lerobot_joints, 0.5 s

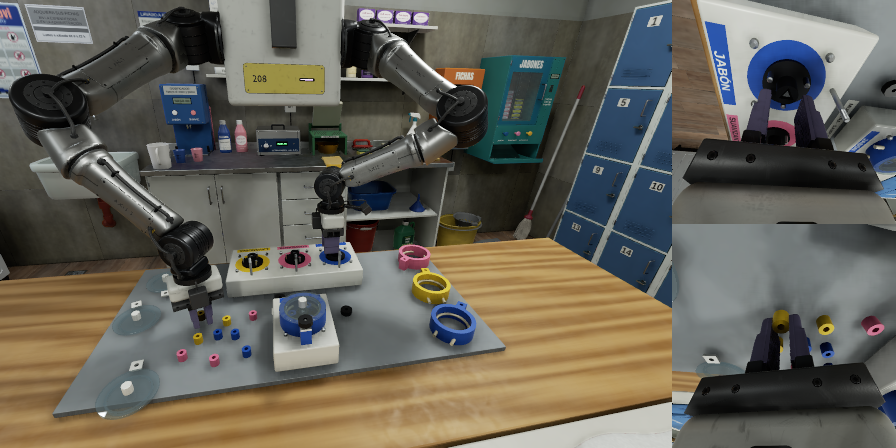R joints 64 34 -117 87 64 -49 48, 442 -211 43, 0 0 -100, -35 94 0, 15. L joints 67 24 -127 117 45 -64 20, 275 93 100, 0 0 -100, 100 -1 0, 30. Torso joints 574. Base. Camera 1000 -38 504, -89 18 -42, 19 98 2
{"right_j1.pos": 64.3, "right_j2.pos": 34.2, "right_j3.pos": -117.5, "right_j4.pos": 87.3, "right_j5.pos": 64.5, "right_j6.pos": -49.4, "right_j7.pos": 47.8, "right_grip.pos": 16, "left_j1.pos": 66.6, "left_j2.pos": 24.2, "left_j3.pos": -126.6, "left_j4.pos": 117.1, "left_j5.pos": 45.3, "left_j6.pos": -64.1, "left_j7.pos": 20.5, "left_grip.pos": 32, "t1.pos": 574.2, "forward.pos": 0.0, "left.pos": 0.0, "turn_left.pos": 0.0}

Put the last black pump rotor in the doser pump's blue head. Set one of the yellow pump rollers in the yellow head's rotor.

{"right_j1.pos": 70.8, "right_j2.pos": 35.8, "right_j3.pos": -119.0, "right_j4.pos": 108.3, "right_j5.pos": 58.3, "right_j6.pos": -59.1, "right_j7.pos": 55.5, "right_grip.pos": 0, "left_j1.pos": 75.0, "left_j2.pos": 35.2, "left_j3.pos": -126.4, "left_j4.pos": 121.1, "left_j5.pos": 51.7, "left_j6.pos": -61.1, "left_j7.pos": 3.2, "left_grip.pos": 32, "t1.pos": 573.7, "forward.pos": 0.0, "left.pos": 0.1, "turn_left.pos": 0.0}
